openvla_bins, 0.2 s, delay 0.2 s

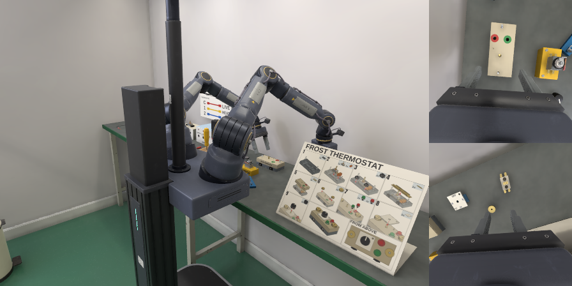R 491 106 1284, 9 94 34, 41 27 -87, 44. L 264 38 1571, 28 96 -1, -76 21 -61, 85. Base. Camera 612, 0 -95 -31

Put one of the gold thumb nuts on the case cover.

122 136 136 125 78 117 104 128 128 128 128 128 128 196 128 128 128
